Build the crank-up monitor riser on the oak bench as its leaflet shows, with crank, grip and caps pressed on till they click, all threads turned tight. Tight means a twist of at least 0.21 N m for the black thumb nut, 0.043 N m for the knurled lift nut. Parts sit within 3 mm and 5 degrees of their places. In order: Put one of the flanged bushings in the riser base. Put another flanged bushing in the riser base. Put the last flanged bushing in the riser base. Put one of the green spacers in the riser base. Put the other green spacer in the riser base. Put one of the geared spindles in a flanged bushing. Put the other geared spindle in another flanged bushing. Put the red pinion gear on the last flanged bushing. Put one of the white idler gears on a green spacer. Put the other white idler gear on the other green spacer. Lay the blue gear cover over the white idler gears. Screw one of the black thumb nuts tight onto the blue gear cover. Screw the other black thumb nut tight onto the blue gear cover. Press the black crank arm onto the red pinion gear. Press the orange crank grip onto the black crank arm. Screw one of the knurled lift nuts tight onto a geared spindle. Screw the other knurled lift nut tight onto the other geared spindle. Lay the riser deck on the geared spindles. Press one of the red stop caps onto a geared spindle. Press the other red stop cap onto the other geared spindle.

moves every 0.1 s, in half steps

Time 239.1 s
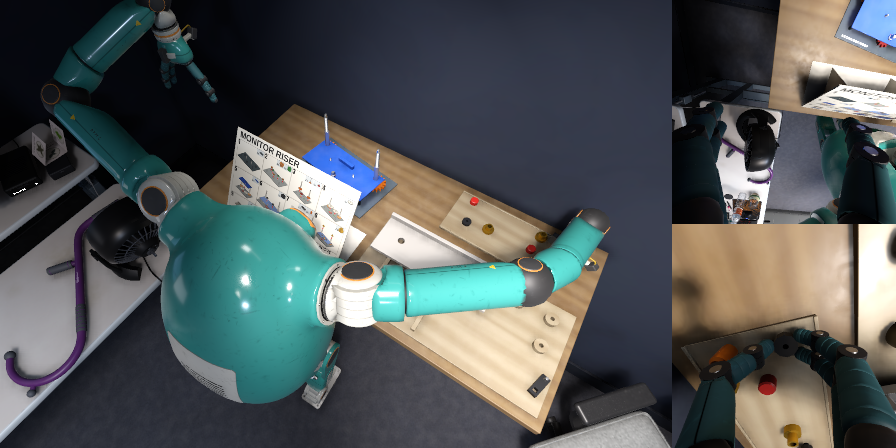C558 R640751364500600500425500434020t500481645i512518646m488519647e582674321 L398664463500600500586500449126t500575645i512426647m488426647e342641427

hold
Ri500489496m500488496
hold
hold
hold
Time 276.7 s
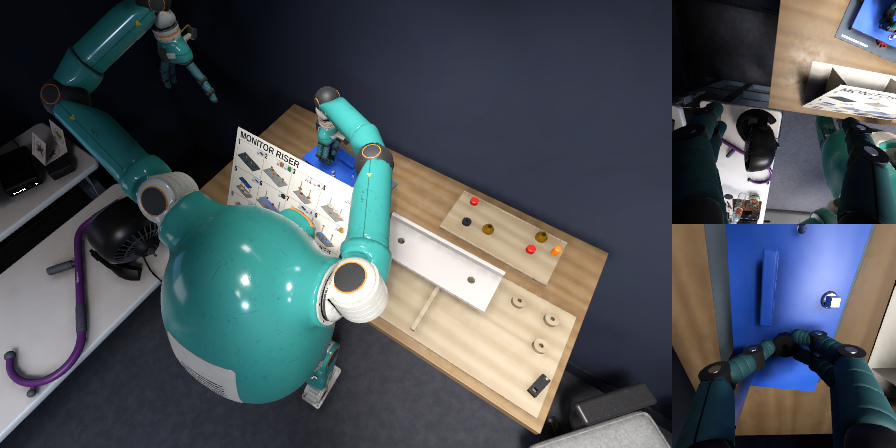C558 R488741469501600500434501425017t500482644i512516645m488517646e515674400 L398664463500600500586500449126t500575645i512426647m488426647e342641427

R501500499500604500500i500485494
R501500499500566500500t500520491m500483493
R501500499500524500500t500517493i500488496m500485495
R500500500500504500500t500518492i500487495m500484494
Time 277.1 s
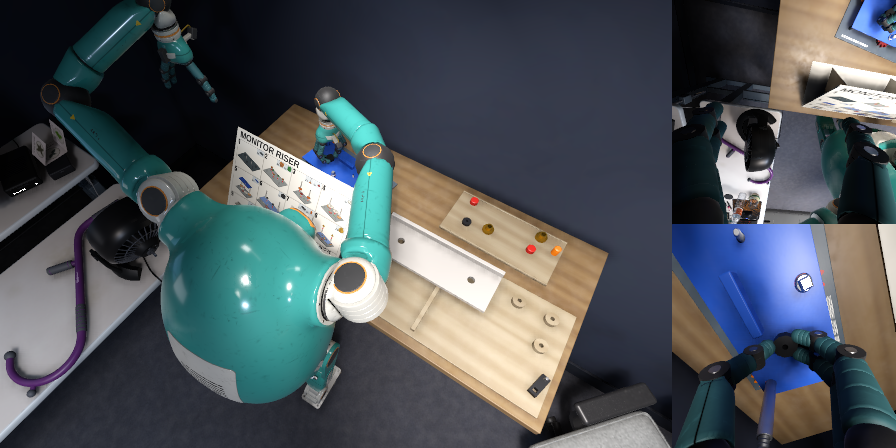C558 R488741469501600500410501456017t500482644i512516646m488517646e515674400 L398664463500600500586500449126t500575645i512426647m488426647e342641427

Ri500486495
Rt500516494i500488496m500485495
Rt500510497i500493498m500491497
Rt500503499i500497499m500497499
R501500499500490500500t500499500i500501500m500501500
R500502500500452500500t500498500i500502500m500502500
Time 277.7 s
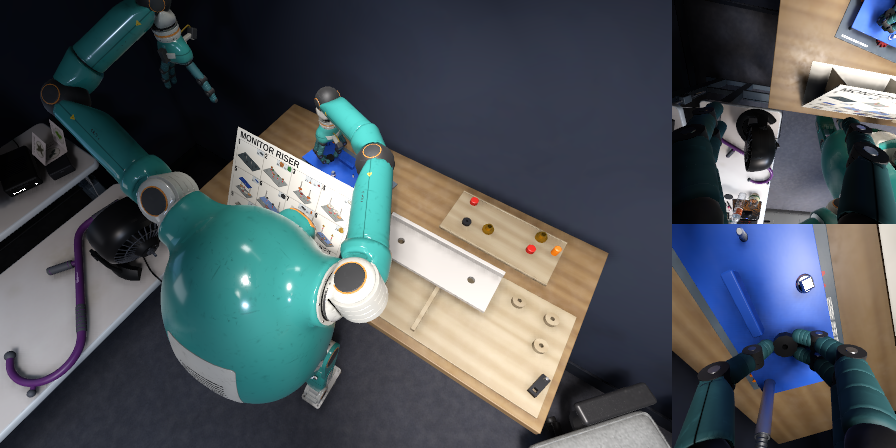C558 R488741469501600500413501450021t500480645i512517646m488518646e515674400 L398664463500600500586500449126t500575645i512426647m488426647e342641427

R500502500500412500500i500502500m500502500
R499500501500392500500
R499500501500388500500
R497500500500388500500t500501500
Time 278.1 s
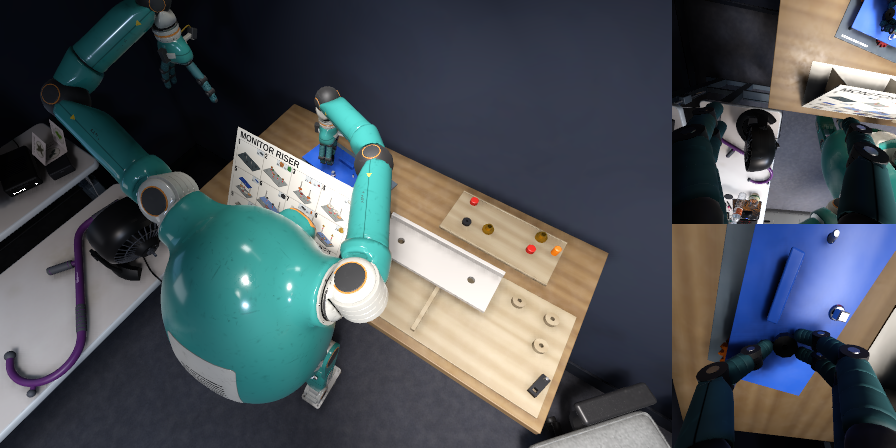C558 R488741469501600499474500403023t500479645i512519646m488520646e515675400 L398664463500600500586500449126t500575645i512426647m488426647e342641427

R499500501501388499500
R497500500501390499500t500501499
R497500500500396500500t500503500i500501500m500497500
R500500500500434500500t500504499i500497499m500496499
